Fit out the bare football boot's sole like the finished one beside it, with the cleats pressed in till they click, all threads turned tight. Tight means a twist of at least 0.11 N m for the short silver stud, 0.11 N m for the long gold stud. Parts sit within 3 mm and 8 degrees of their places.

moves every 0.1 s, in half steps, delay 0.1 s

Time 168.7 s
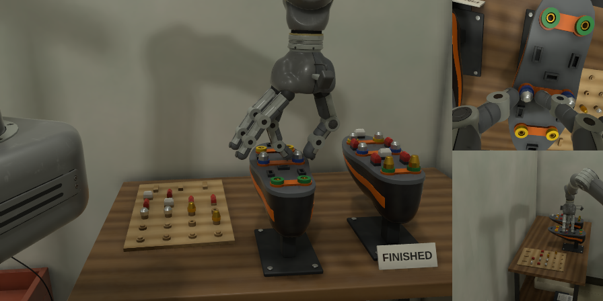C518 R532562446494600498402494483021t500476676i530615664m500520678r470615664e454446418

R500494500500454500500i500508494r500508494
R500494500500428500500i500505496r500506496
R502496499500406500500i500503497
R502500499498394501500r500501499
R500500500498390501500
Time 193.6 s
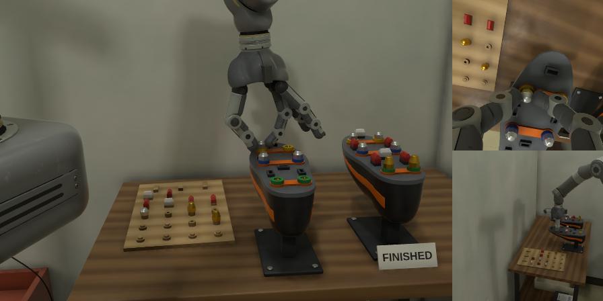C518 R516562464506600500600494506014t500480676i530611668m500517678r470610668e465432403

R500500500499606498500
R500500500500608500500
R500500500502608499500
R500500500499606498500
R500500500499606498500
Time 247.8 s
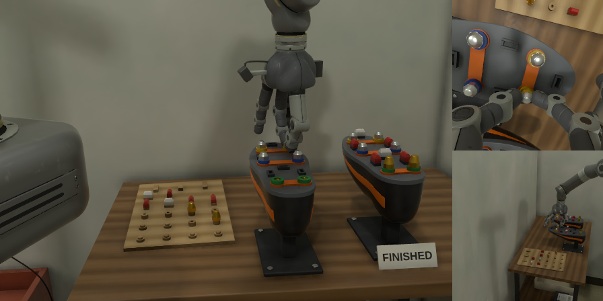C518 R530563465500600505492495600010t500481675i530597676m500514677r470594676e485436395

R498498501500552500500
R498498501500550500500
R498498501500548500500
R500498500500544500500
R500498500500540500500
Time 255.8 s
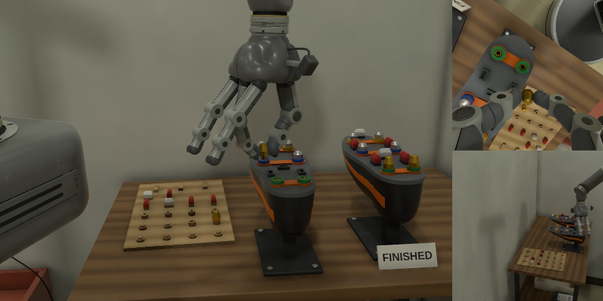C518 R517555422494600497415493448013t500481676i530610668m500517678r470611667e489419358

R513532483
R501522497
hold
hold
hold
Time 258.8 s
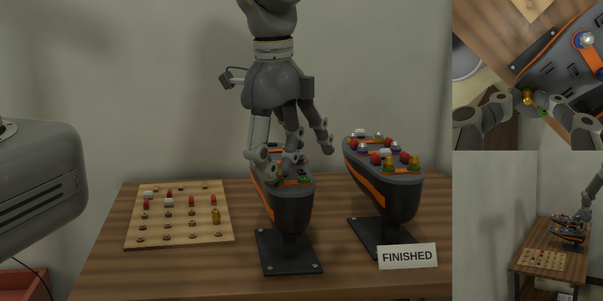C518 R519562420505600504579493561013t500480676i530610668m500517678r470611667e469415377

R501500502500606500500
R501502502499606498500
R501500502499608498500
R501500502500608500500
R503502501500606500500
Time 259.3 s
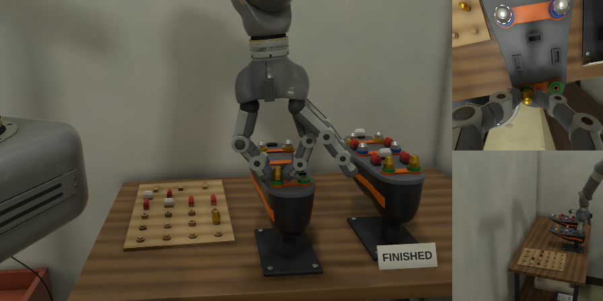C518 R519562420506600497589494455013t500480676i530610668m500517678r470611667e460418388

R502500499500606500500
R502500499499608498500
R502502499499608498500
R502502499500608500500
R502500499500606500500
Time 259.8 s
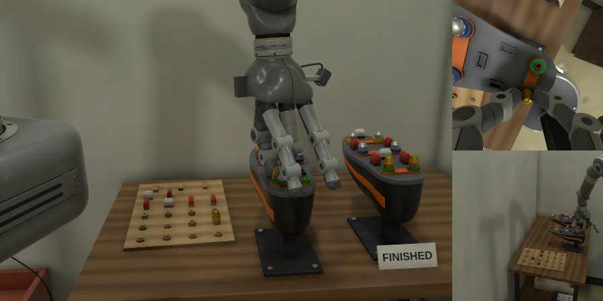C518 R519562420501600494516494402013t500480676i530610668m500517678r470611667e452424399

R502500499500606500500
R502502499500608500500
R502502499500608500500
R501500497500594500500
R499500498500574500500
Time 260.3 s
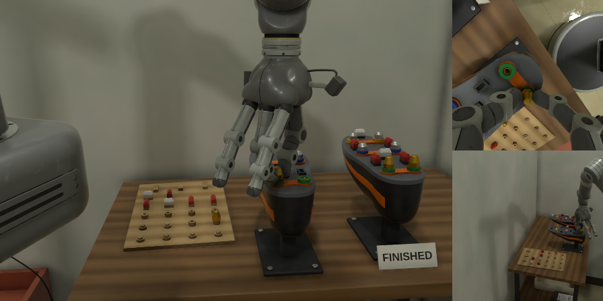C518 R519562420496600496426494433013t500480676i530610668m500517678r470611667e446432408

R499502498500546500500
R499500498500518500500
R499500498
hold
Rm500497499
Rt500502500m500498500
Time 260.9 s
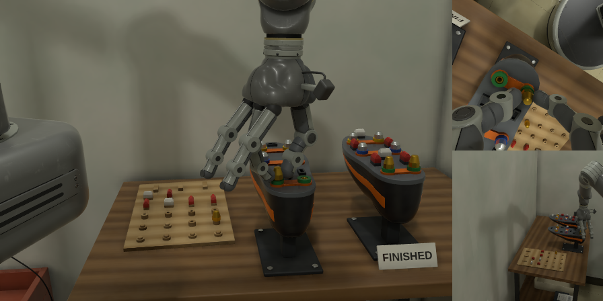C518 R519562420495600497414494449016t500479677i530610668m500518678r470611667e444434410

Rt500499500m500501500
Rt500498500m500502500
Rt500497500m500503500
Rt500497500m500503500
hold
Ri500504497r500504497
Rt500500499i500509493r500508494
R500498500500480500500i500511492r500510492
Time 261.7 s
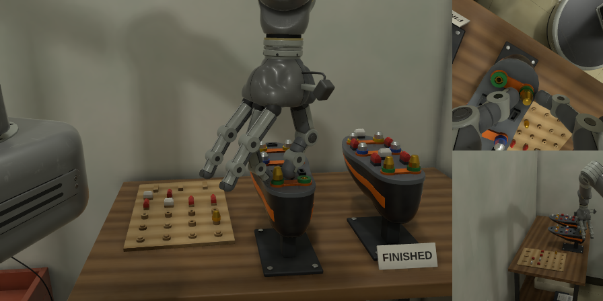C518 R519562420495600497414494449021t500476677i530614665m500521678r470614665e444434410

R500494500500452500500i500509493r500509493
R501494502500426500500i500506495r500506495
R502498499498406501500r500504497
R500500500498396501500
R500500500500394500500i500501499
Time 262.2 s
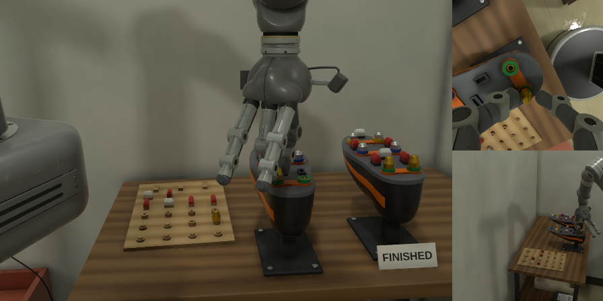C518 R519561420498600493471493405021t500477676i530624658m500521678r470624657e449427404

R500498500500392500500
R500498500500392500500
R500500500500394500500
R500500500500394500500
R500500500500392500500
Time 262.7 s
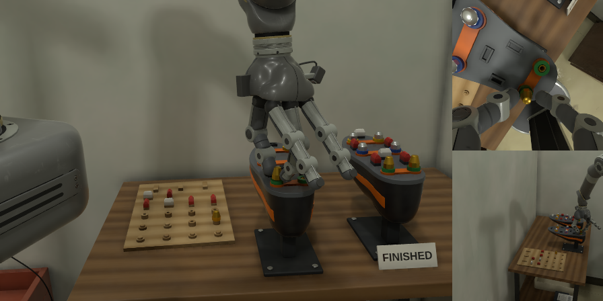C518 R519561420505600495567493426021t500477676i530624657m500521678r470625657e455420393

R500498500500392500500
R499498498498394501500
R499500498498394501500
R500500500501394502500
R502500499501394502500
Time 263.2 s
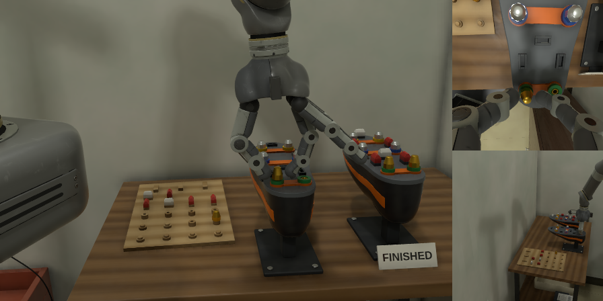C518 R519561420507600501598493521021t500477676i530624657m500521678r470625657e464416382

R502500499500394500500
R500500500500396500500
R500500500498398501500
R500500500500400500500
R500500500501400502500
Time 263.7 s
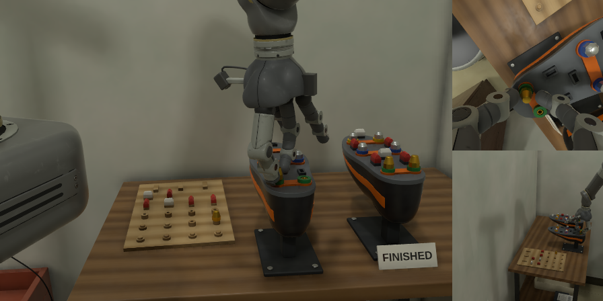C518 R519561420503600506535493593021t500477676i530624657m500521678r470625657e473415373

R499500498499398503500
R500500500498396501500
R500500500500394500500
R500500500500394500500
R502500499500394500500
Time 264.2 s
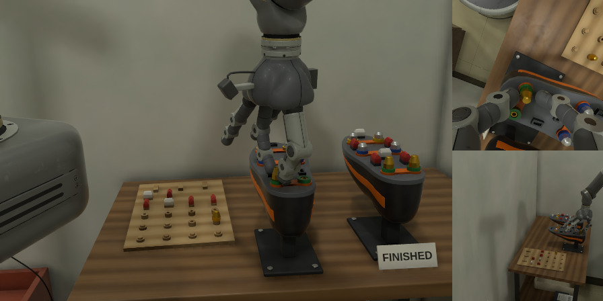C518 R519561420496600504432494573021t500477676i530624657m500521678r470625657e482417366

R500500500500394500500
R500500500498392501500
R500500500498392501500
R500502500500394500500
R501502502500402500500t500505500m500495500
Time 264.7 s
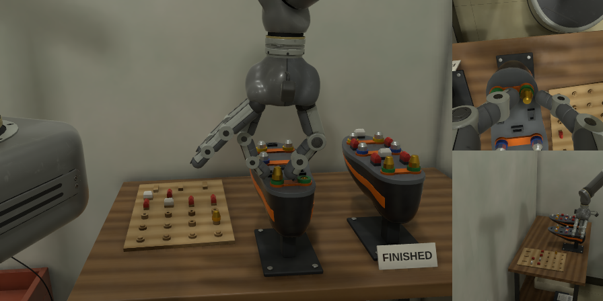C518 R519561420494600499401494489021t500477676i530624657m500521678r470625657e490420362

R500504500498418501500
R500504500500444500500m500495500
R498502501500476500500t500501500m500499500
Rt500502499i500497503m500495498r500497503
R500502500500500500500i500493506r500493506
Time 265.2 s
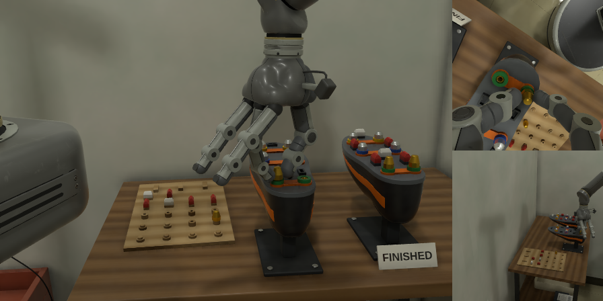C518 R519562420495600496415494448014t500480676i530624657m500517678r470624657e493422361

Rt500503499i500493506m500494498r500493506
hold
R500500500500514500500i500495504r500495503
R500500500500540500500t500503499r500496503
R500500500500566500500r500495503
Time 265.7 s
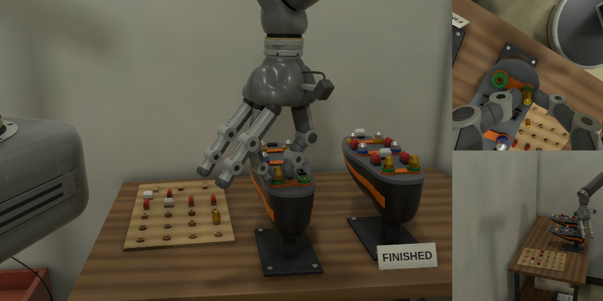C518 R519562420495600497409494460013t500480676i530615665m500517678r470615665e492421361

R500500500500588500500r500496503
R500500500500604500500
R500500500500608500500
R500500500502608499500
R500500500502608499500
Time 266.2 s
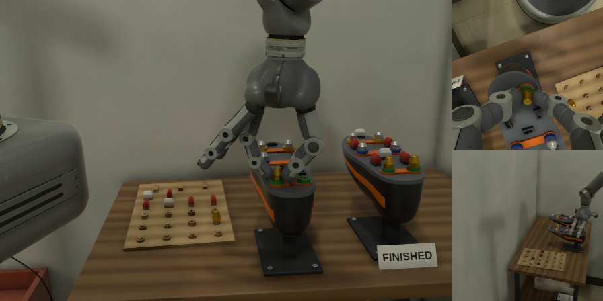C518 R519562420495600504420494560013t500480676i530614666m500517678r470611668e486418364

R500500500500608500500
R501500502500606500500
R501500502502606499500
R500500500502608499500
R500500500500606500500
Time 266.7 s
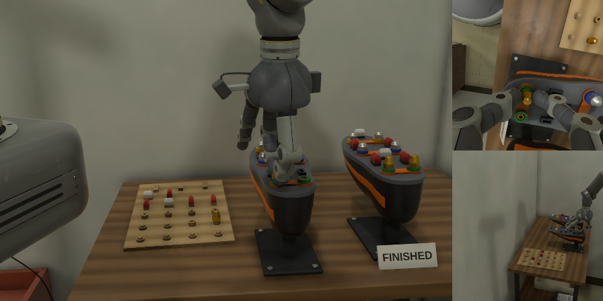C518 R519562420501600507501493600013t500480676i530614666m500516678r470611668e477416370

R501500502500604500500
R501500502500604500500
R500500500500602500500
R500502500500602500500
R500502500500606500500
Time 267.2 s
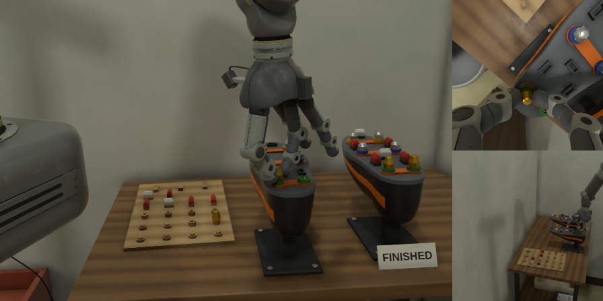C518 R519562420506600503589494545013t500480676i530614666m500516678r470611668e468415379

R500500500499606498500
R500500500499606498500
R500500500500608500500
R502502499500608500500
R502502499499608498500
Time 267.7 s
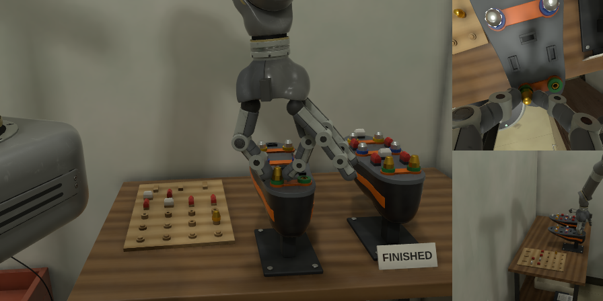C518 R519562420506600497589494455013t500479676i530614666m500516678r470611668e459419389

R500500500499608498500
R500500500500606500500i500499500m500497499
R500500500500606500500
R500502500500608500500i500498501
R500502500499608498500i500498502
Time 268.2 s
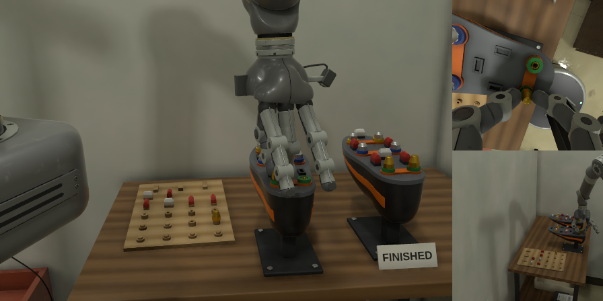C518 R519562420500600493496493400013t500480676i530612666m500516678r470611668e451425400

R502500499499606498500
R502500499500606500500
R500502500502602499500i500501499
R500502500500584500500
R499500498500562500500
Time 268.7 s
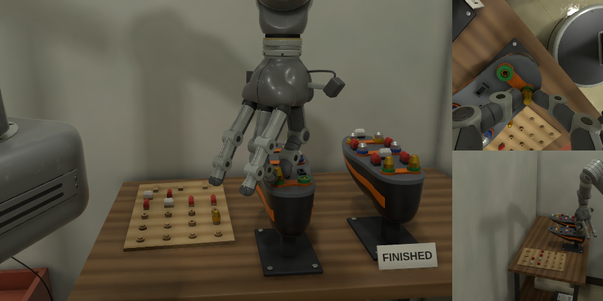C518 R519562420495600496422494438013t500480676i530612667m500517678r470611668e445433410

R500500500500532500500i500499500m500495498
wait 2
Rt500502499m500497499
Rt500501500m500499500
Rt500499500i500501500m500501500
Rt500497500m500503500
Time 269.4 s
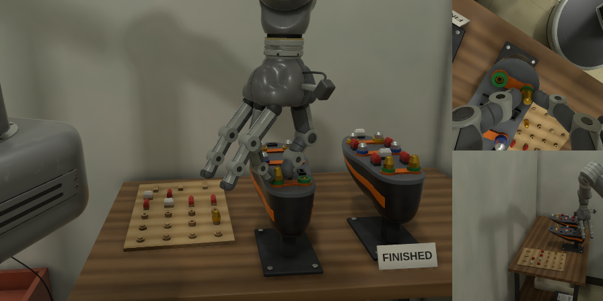C518 R519562420495600496414494449015t500479676i530612667m500518678r470611668e444434411

Rt500497500m500503500
hold
Rt500499500i500504497m500502500r500505496
Ri500508493r500509493
R502498499500492500500i500510492r500511492
R500496500500468500500i500508493r500508493
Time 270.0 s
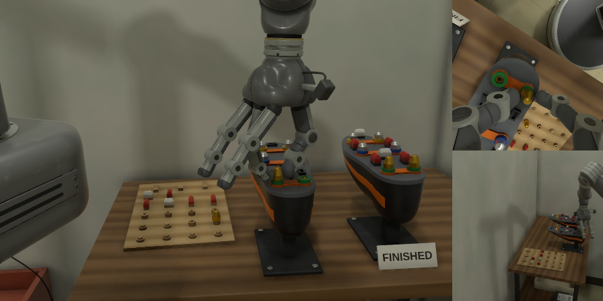C518 R519562420495600496415494447021t500477676i530618662m500521678r470619662e444434411

R500496500500440500500i500506496r500505496
R500496500500414500500
R500498500500398500500r500504496
R500500500500394500500r500502498
R500500500500394500500r500502498
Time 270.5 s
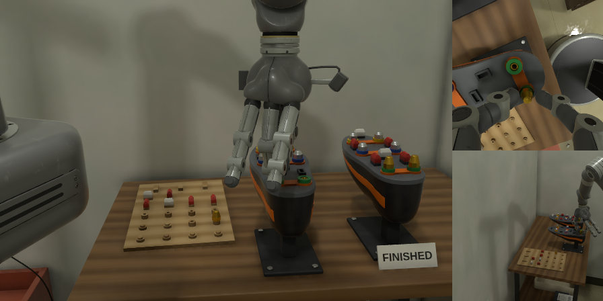C518 R519561420500600493491493401021t500477676i530624657m500521678r470622659e449427403

R500498500500392500500r500504497
R500498500500392500500
R500500500500394500500r500502498
R499500498500394500500
R499500498500394500500
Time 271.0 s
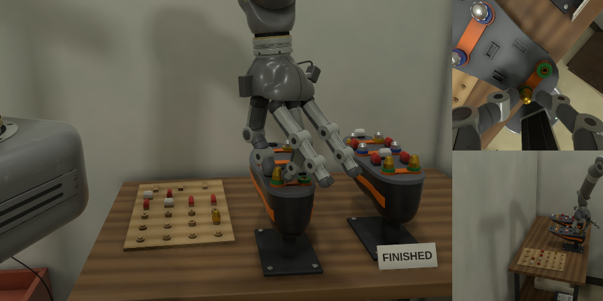C518 R519561420505600496575493434021t500477676i530624657m500521678r470625656e456420392

R500498500500394500500
R500500500498392501500
R500500500500392500500
R500500500500394500500
R501498497500394500500
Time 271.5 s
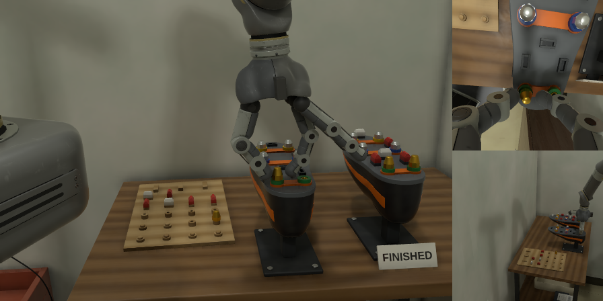C518 R519561420507600502595493531021t500477676i530624657m500521678r470625657e464416382

R500498500500396500500
R500500500498398501500
R500500500498398501500
R502500499501398502500
R502500499501398502500
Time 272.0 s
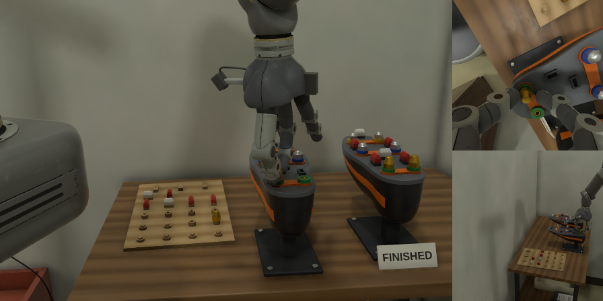C518 R519561420502600506516493598021t500477676i530624657m500521678r470625657e474415373

R500500500498398501500
R500500500498396501500
R500500500500394500500
R502500499500394500500
R500502500500394500500
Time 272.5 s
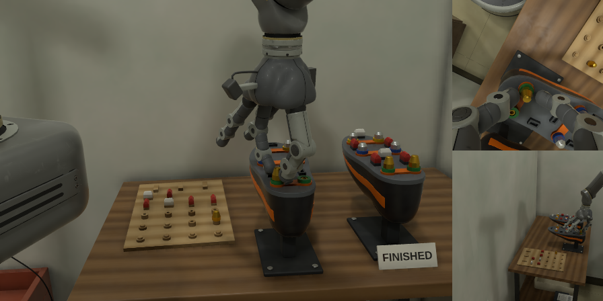C518 R519561420496600504425494566021t500477676i530624657m500521678r470625657e482417366

R498502501499394503500
R500500500498392501500
R500500500500392500500
R500502500500396500500t500503500m500496500
R500504500500410500500t500505500m500494500
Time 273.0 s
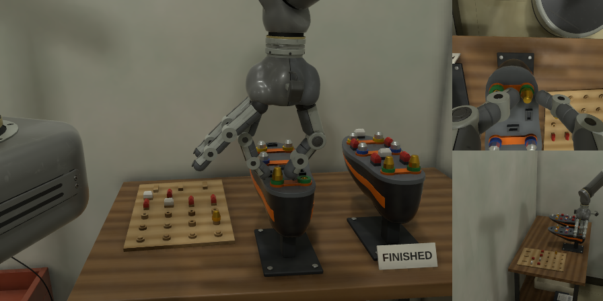C518 R519561420494600499402494479020t500477676i530624657m500520678r470625657e490420362

R500504500500430500500t500505500
R500502500500460500500t500501500m500494500
Rt500502499i500499501m500495498r500498502
Ri500494505r500494505
Ri500493506r500493506
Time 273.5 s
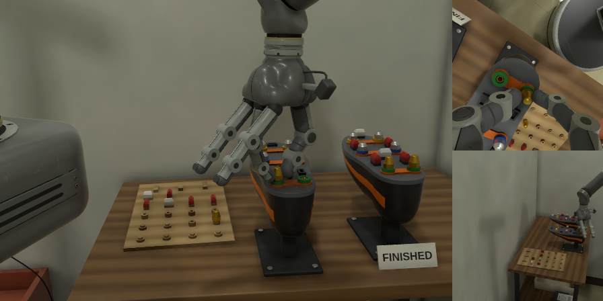C518 R519562420495600497415494448013t500480676i530621660m500517678r470622660e492421361

R500500500500504500500i500493506r500494505
R500500500500526500500i500494505r500493505
R500500500500554500500
R500500500500580500500i500499501r500495503
R500500500500600500500r500496502
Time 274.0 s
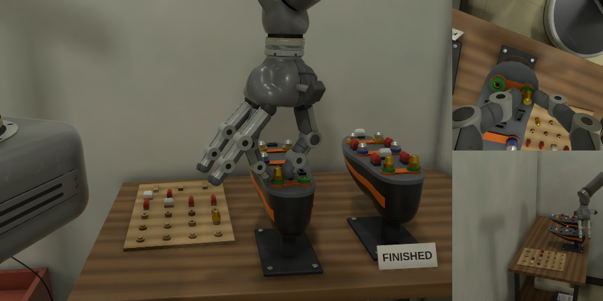C518 R519562420494600499402494483013t500480676i530615665m500517678r470613666e490420362

R500500500500608500500
R500500500500610500500i500501499r500499501
R500500500502610499500
R500500500502610499500
R500500500500608500500
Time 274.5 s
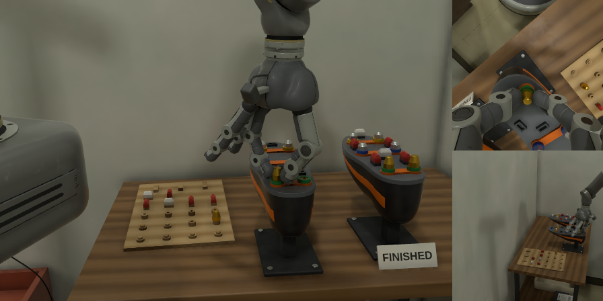C518 R519562420496600505437494577013t500480676i530613666m500517678r470611667e483417366

R501500502500606500500
R501500502500604500500
R500500500500604500500
R500500500500604500500
R500500500502606499500
